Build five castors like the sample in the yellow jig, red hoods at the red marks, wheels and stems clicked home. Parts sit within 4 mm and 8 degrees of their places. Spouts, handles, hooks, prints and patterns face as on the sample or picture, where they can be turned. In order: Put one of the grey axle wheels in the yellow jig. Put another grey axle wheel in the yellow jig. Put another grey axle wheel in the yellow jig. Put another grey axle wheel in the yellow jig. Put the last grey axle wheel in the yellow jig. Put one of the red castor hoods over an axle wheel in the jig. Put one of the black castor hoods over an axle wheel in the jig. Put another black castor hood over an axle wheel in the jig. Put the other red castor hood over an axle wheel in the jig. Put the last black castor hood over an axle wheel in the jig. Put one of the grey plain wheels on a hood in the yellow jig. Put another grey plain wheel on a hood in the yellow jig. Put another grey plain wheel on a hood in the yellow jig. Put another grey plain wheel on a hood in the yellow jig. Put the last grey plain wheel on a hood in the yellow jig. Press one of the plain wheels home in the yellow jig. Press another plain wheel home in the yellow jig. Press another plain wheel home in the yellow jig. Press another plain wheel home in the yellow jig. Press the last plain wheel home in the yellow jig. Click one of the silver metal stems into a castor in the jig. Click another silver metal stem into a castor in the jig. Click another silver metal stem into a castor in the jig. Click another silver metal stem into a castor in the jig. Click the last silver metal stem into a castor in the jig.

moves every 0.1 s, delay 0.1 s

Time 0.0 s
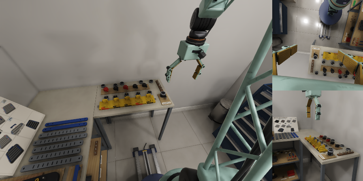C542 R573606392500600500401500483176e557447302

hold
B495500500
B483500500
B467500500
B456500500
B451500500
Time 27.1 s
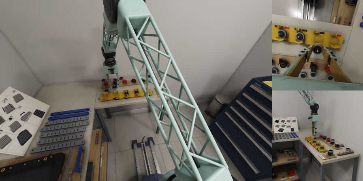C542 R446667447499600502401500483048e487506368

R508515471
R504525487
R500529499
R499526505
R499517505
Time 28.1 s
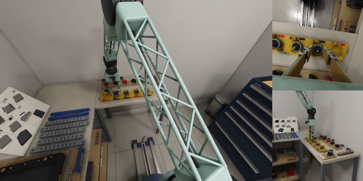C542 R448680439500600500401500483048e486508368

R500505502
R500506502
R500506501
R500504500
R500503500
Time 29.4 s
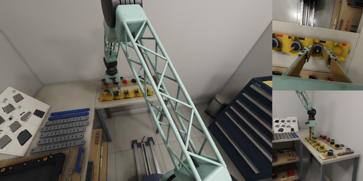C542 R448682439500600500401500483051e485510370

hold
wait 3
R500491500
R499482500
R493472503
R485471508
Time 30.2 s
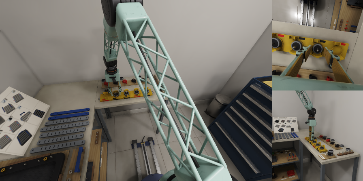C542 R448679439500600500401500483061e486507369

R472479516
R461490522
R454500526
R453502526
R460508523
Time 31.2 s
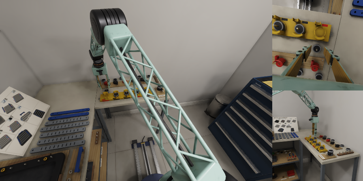C542 R419676456501600499401501483061e471526373

hold
hold
hold
hold
R502505505
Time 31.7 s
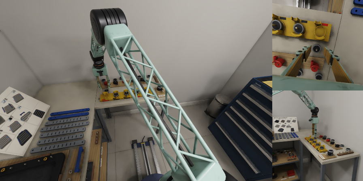C542 R419677456500600500401500483061e471525373

R503511509
R502520507
R500523502
R499519500
R500513500
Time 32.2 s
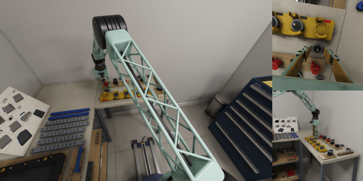C542 R420685458500600499401500483061e470532376

R500506500
R500502500
hold
hold
R500500500500500500460
R500500500500500500460
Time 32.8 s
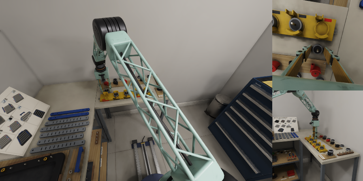C542 R420687458500600500401500483061e470533377

R500500500500500500460
R500500500500500500460
R500500500500500500490
R500500500500500500490
R500495500500500500490
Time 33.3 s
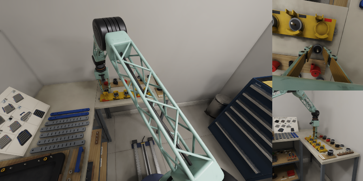C542 R420687458500600500401500483048e470533377

R500487500
R500474499
R501461497
R502457488
R503463475
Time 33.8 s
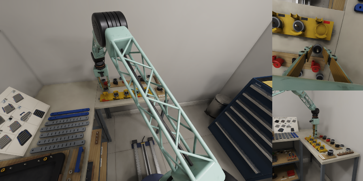C542 R420675457500600501401500483048e473522372

R504478462
R506490453
R506501454
R505510461
R503520476
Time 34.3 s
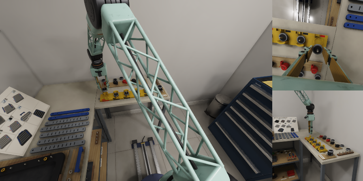C542 R422667439499600502401499483048e474507361

R501527492
R499529503
R499522506
R499512505
hold
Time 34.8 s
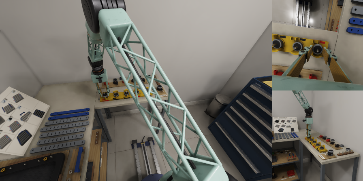C542 R423679434501600499401500483048e471513364

hold
hold
R500503500
R500506501
R500506501
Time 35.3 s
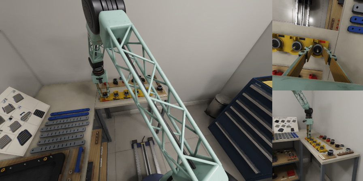C542 R423680435500600500401500483048e471513364

R500505501
R500503501
R500503501
R500501500
hold
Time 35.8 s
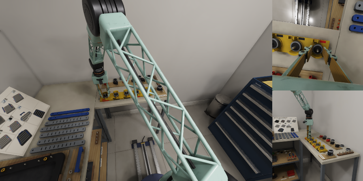C542 R423682435500600500401500483048e470515365

hold
R500501500500500500519
hold
hold
hold
hold
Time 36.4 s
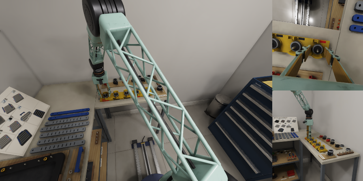C542 R423683435500600500401500483067e470515365

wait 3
R500491500
R500480501
R499467505
R498463513
R495470528
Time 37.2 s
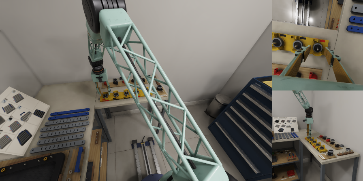C542 R423673436500600500401500483067e473510363

R493482542
R491496552
R490500556
R490502557
R490503557
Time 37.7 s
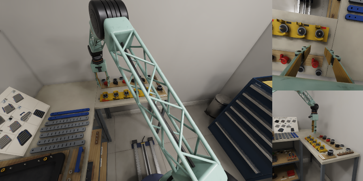C542 R419666457501600499401500483067e473522371

R491505554
R491509548
R494520535
R496530522
R498534510
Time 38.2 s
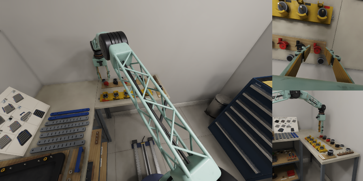C542 R415670482501600498401500483067e470555386

R499530504
R500522500
R500514500
R500507500
hold
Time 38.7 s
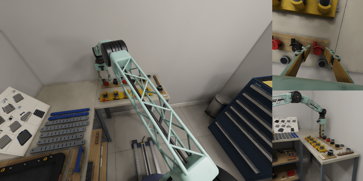C542 R415682484500600499401500483067e470559388

hold
hold
R499501500500500500460
R499500500500500500460
R500500500500500500460
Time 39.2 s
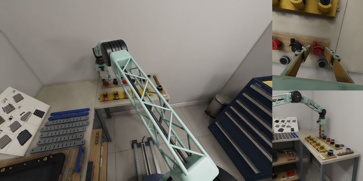C542 R415682484500600500401500483067e470559387

R501500500500500500460
R500500500500500500490
R500500500500500500490
R500499500500500500490
R500492500
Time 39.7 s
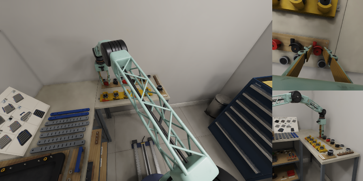C542 R415682484500600500401500483051e470559387

R500482500
R501469496
R502463490
R504470476
R506483463
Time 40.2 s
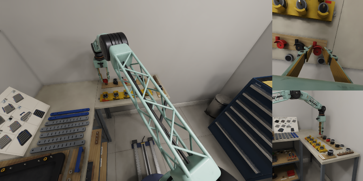C542 R415670481500600501401500483051e471549385

R508494452
R509496447
R510498445
R509499446
R509499447
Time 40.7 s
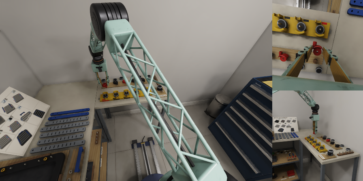C542 R419667456499600502401500483051e473521371

R509501448498501499500
R508505455
R506510466
R503514481
R501513492
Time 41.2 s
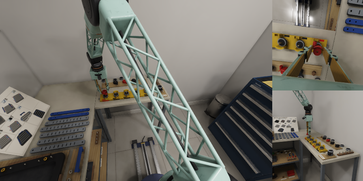C542 R423670433499600502401500484051e473506360

R500509499
R500503500499500500500
hold
hold
hold
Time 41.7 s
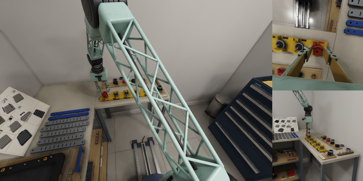C542 R423673432500600500401500484051e473508361

hold
R500501500
R500502500
R500503501
R500504500
R500505500
R500506500
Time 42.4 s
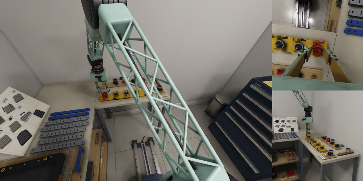C542 R423674432500600500401500484051e472509361

R500506500
R500507500
R500506500
R500506500
R500505500
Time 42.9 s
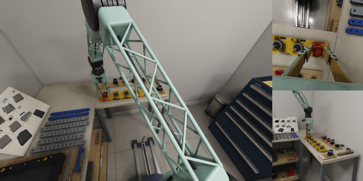C542 R423678432500600500401500484051e471511362

R499505500
R499504500
R500503500
R500502500
hold
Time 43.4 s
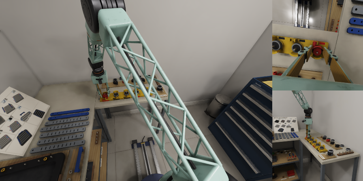C542 R423680432500600500401500484051e471512363

hold
hold
R500500500500500500515
hold
hold
hold
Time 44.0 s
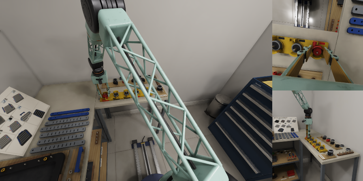C542 R423680432500600500401500484062e471512363

hold
hold
R500492500
R501482501
R502471505
R504468512
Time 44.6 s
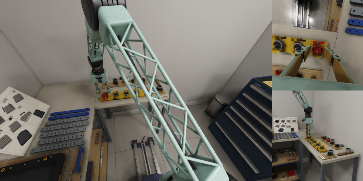C542 R423675433500600500401500484067e472510362

R508477526
R512488541
R515498551
R516501553
R516502553
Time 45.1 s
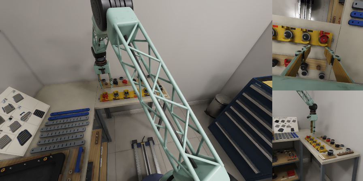C542 R429666450500600499401500484067e477511367

R516502553
R516501554
R516502554
R514505549
R513510542
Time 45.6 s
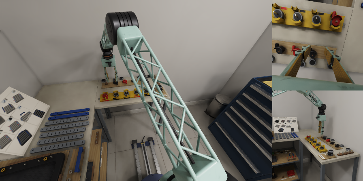C542 R437666477500600498401500484067e483529381

R509520530
R505530518
R501533508
R500528502
R500520499
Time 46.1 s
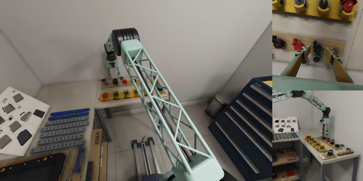C542 R440679489500600499401500484067e485547391

R500513500
R500506500
hold
hold
hold
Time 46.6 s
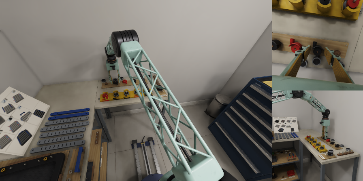C542 R440682489500600500401500484067e484548391

R500500500500500500460
R500500500500500500460
R500500500500500500460
R500500500500500500460
R500500500500500500490
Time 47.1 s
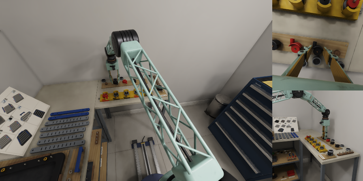C542 R440682489500600500401500484052e484548391

R500500500500500500490
R500499500500500500490
R500492500
R500482499
R501469496
R502464490
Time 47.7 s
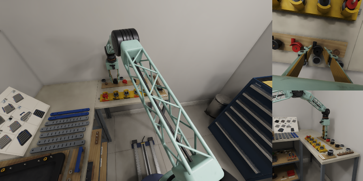C542 R440679488500600500401500484051e485545390

R504471476
R506483462
R508494452
R509497448
R510499446
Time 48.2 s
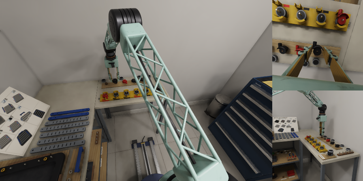C542 R443667472499600502401500484051e487519377

R509500446
R509500446
R509501448
R508505455
R506510465
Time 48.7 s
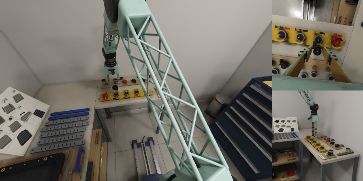C542 R447667447499600502401500484051e488504367

R503514480
R501513492
R500509499
hold
hold
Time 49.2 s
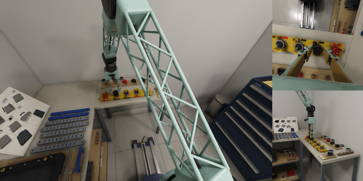C542 R449673437500600500401500484051e487502365

hold
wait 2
R500501500
R500503500
R500504500
R500505500
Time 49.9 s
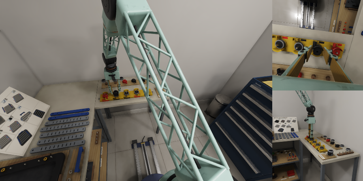C542 R449673437500600500401500484051e487503365

R500505500
R500506500
R500506500
R500506500
R500506500
